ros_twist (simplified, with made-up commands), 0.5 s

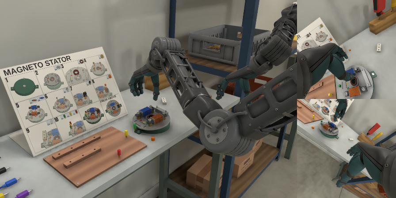R 384 -29 109, 0 0 -100, 100 1 0, 96, tips 15 -12 123, 21 106 124, 4 106 125, -13 107 122. L 647 134 113, 0 -8 -100, -100 4 0, 59, tips 15 -10 124, 21 -84 125, 4 -84 126, -12 -84 121. Base. Camera 19 872 529, 59 -70 -41, -76 -65 1

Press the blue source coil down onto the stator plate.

right_twist: {linear: {x: 0.000, y: 0.000, z: 0.000}, angular: {x: 0.00, y: 0.00, z: 0.00}}
right_gripper: {position: 0.096}
right_thumb: {thumb_x: 0.000, thumb_y: 0.000, thumb_z: 0.000}
right_index: {index_x: 0.000, index_y: 0.000, index_z: 0.000}
right_middle: {middle_x: 0.000, middle_y: 0.000, middle_z: 0.000}
right_ring: {ring_x: 0.000, ring_y: 0.000, ring_z: 0.000}
left_twist: {linear: {x: -0.001, y: 0.003, z: -0.022}, angular: {x: -0.04, y: 0.00, z: -0.09}}
left_gripper: {position: 0.033}
left_thumb: {thumb_x: 0.001, thumb_y: -0.026, thumb_z: -0.001}
left_index: {index_x: 0.000, index_y: 0.028, index_z: 0.000}
left_middle: {middle_x: 0.000, middle_y: 0.025, middle_z: 0.000}
left_ring: {ring_x: 0.000, ring_y: 0.027, ring_z: 0.000}
cmd_vel: {linear: {x: 0.000, y: 0.000}, angular: {z: 0.000}}
